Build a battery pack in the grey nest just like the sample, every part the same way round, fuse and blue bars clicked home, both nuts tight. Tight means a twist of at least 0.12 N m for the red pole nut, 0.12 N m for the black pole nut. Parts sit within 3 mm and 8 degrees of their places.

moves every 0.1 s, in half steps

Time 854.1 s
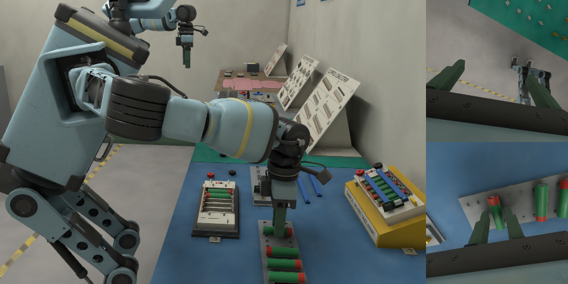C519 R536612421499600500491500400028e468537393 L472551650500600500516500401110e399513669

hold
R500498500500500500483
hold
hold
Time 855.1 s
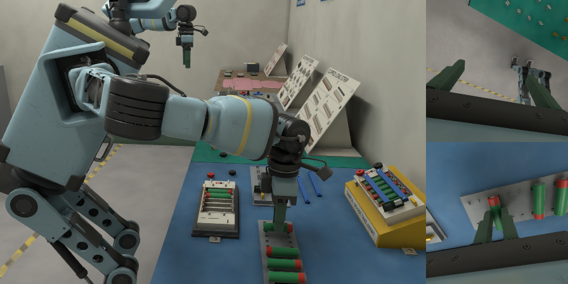C519 R536608421499600501491501400017e467537393 L472551650500600500516500401110e399513669

R453434544512500495500
R434450562517500493500
R424474573519498491500
R419492576520498489500
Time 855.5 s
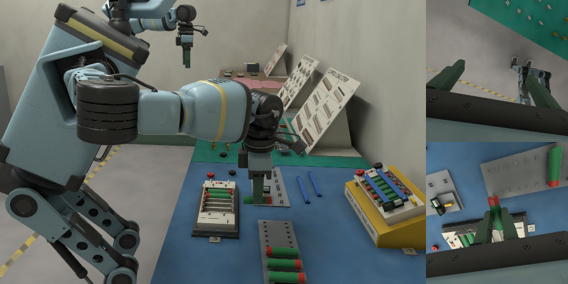C519 R524598433505599511492511401017e456537387 L471551650500600500516500401110e399513669

R418498578520498489500
R416500577521498492500
R424502573521498492500
R453524546
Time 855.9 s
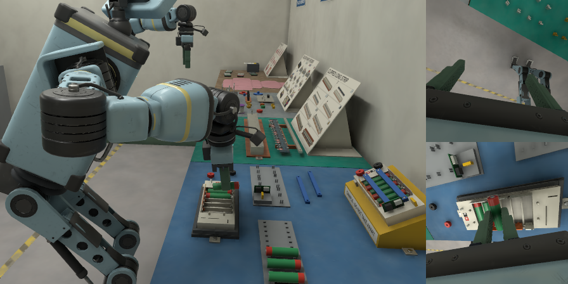C519 R507598450513596525495525403017e444540384 L471551650500600500516500401110e399513669

R482544518
R497536503502500501500
hold
hold
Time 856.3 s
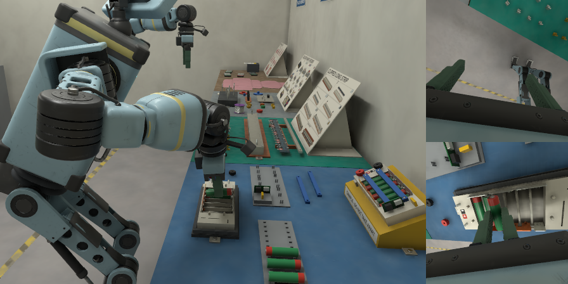C519 R505604452513595527495528404017e443541384 L472551650500600500516500401110e399513669

hold
hold
hold
R500502500
R500506500
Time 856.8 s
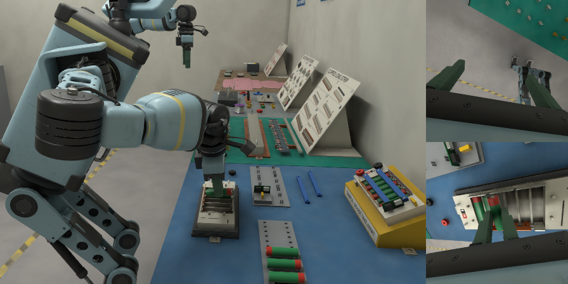C519 R505604452513595527495527404017e443541384 L472551650500600500516500401110e399513669

R502510501
R502512501
R500510500
R498510499
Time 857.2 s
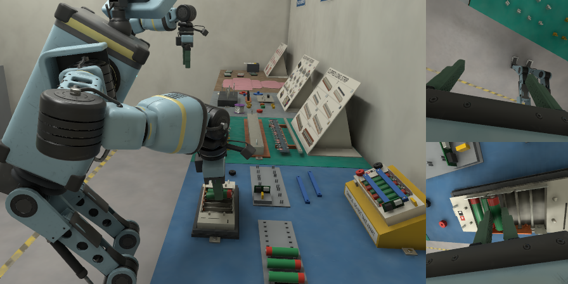C519 R505607452513595527495527404017e444541384 L472551650500600500516500401110e399513669

R498510499501500502500
R500510500502500509500
R500508500500500515500
R500510500499500516500
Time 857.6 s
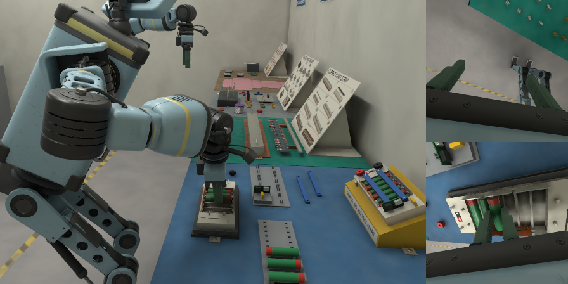C519 R505609452508596527493528404017e446541384 L471551650500600500516500401110e399513669

R500508500500500513500
R501504498502500507500
hold
R500500500
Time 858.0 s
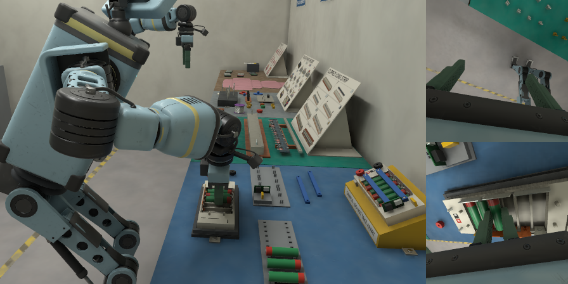C519 R505610452502596528492528404017e448541385 L471551650500600500516500401110e399513669

hold
R500500500500500500510
R500500500500500500504
hold
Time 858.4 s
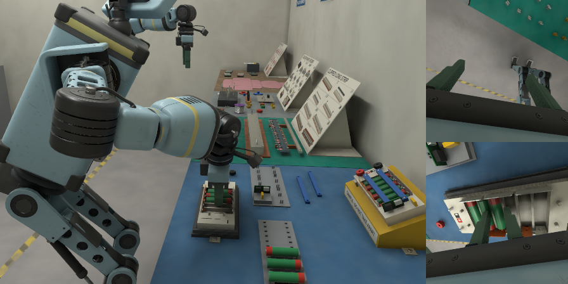C519 R505609452502596528492528404023e448541385 L471551650500600500516500401110e399513669

hold
hold
hold
R500484500
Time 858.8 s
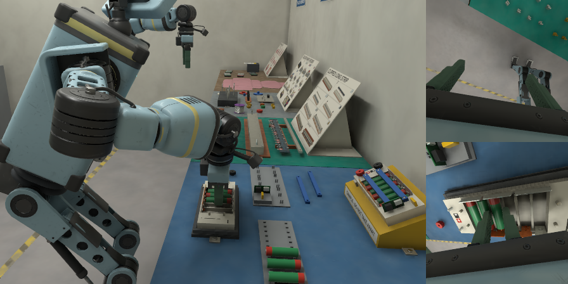C519 R505609452502596528492528404021e448541385 L471551650500600500516500401110e399513669

R504468493498500501500
R525460464494500500500
R546466430489500501507
R558480411485500502500
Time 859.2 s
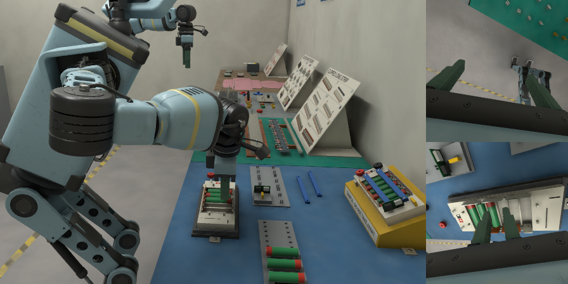C519 R509602444501597524492524403024e448540385 L471551650500600500516500401110e399513669

R560494403483500501500
R560500403483500501500
R561502401483500501500
R563502402483500501500
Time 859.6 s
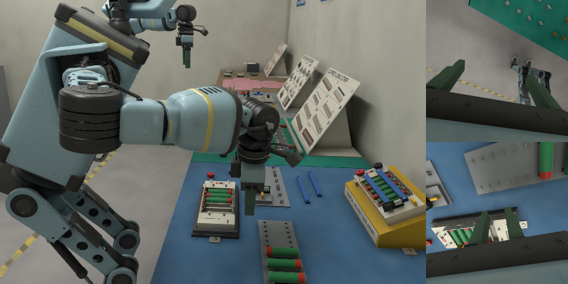C519 R522601423500599513491513401028e452539386 L471551650500600500516500401110e399513669

R562506404483500501500
R556528410484500499500e538496513
R548548423485500500500e537496515
R529536452
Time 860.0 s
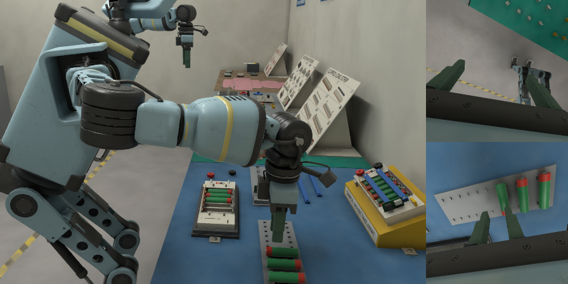C519 R533606404499600502491502400028e460539389 L472551650500600500516500401110e399513669

R511514483
hold
hold
R499516502
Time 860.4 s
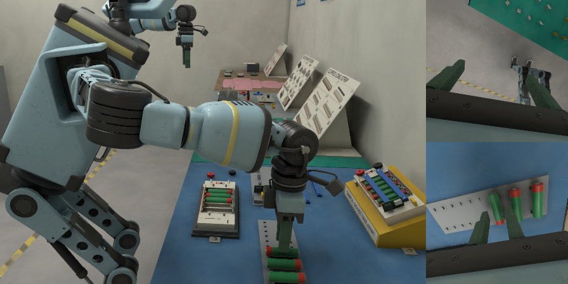C519 R535608402499600501491501400028e461539390 L471551650500600500516500401110e399513669

R500528500499500498500
R500522500
hold
hold
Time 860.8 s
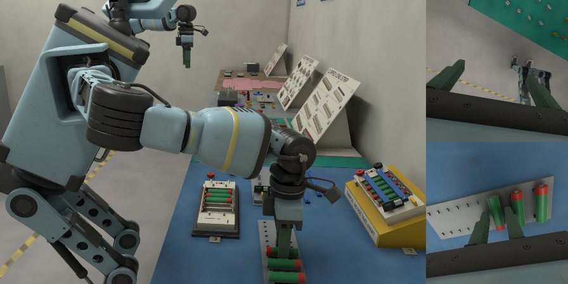C519 R535612402500600500491500400028e461540390 L472551650500600500516500401110e399513669

R500500500502500501483
hold
R500500500500500500500
hold
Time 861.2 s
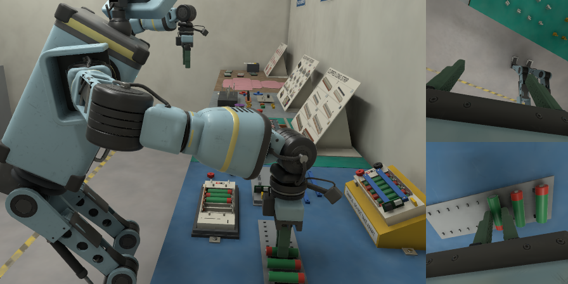C519 R535612402500600501491501400017e461540390 L472551650500600500516500401110e399513669

hold
hold
R502462501
R496426505498500499500
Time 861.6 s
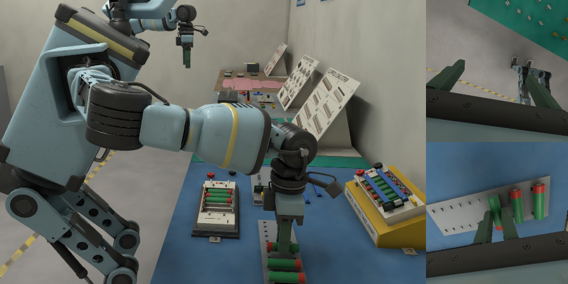C519 R535607402500600501491501400017e461539390 L472551650500600500516500401110e399513669

R470430531489500503500
R441456557479498508500
R426478572474498511500
R423492575474498511500
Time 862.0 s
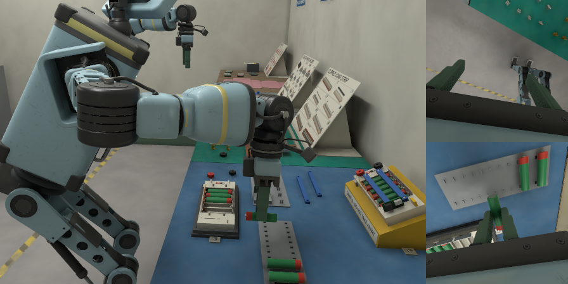C519 R523598414495599485493485401017e457538388 L471551650500600500516500401110e399513669

R421500576473498513500
R420500578471498512500e535490515
R420500580471498512500e548488523
R426502574474500511500e554492529
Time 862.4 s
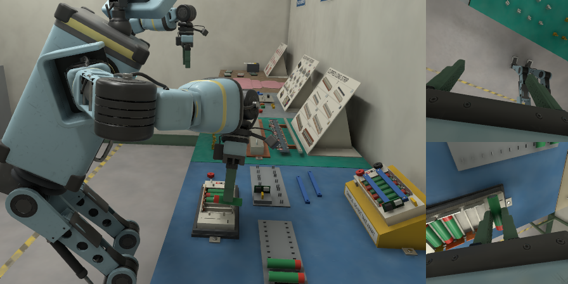C519 R506598431487593465496464407017e463537391 L471551650500600500516500401110e399513669

R453524546485500508500e541500523
R482544518
R495538503
R500514500500500500500
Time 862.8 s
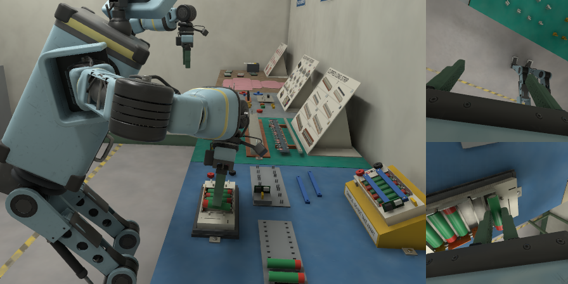C519 R502604435485591461497460408017e469537394 L472551650500600501516500401110e399513669

hold
hold
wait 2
R498502499
R498506499
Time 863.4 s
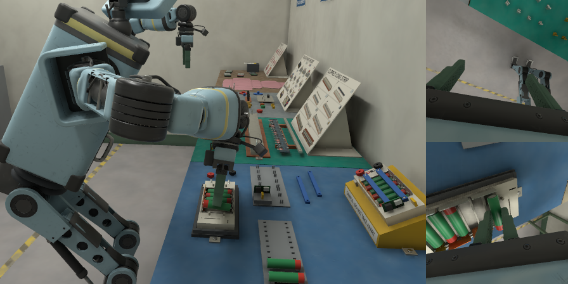C519 R502604435485591461497460408017e469538394 L472551650500600500516500401110e399513669

R500510500
R500510500
R501510498
R501510498
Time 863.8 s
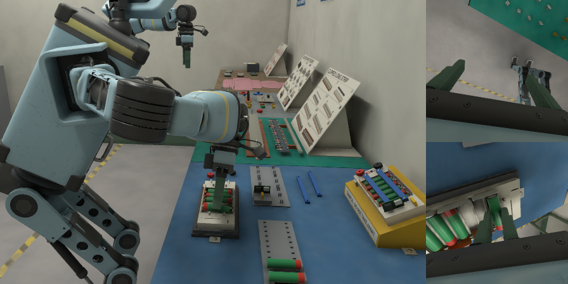C519 R502607435485591460497460409017e469538394 L472551650500600500516500401110e399513669

R502510501499502496500
R501510502500502492500
R499508502500500487500
R498506499499498483500
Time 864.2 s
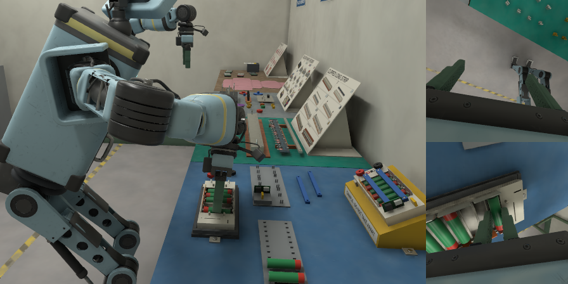C519 R502609435490591460494460409017e469539394 L472551650500600500516500401110e399513669

R498504499498500485500
hold
hold
hold
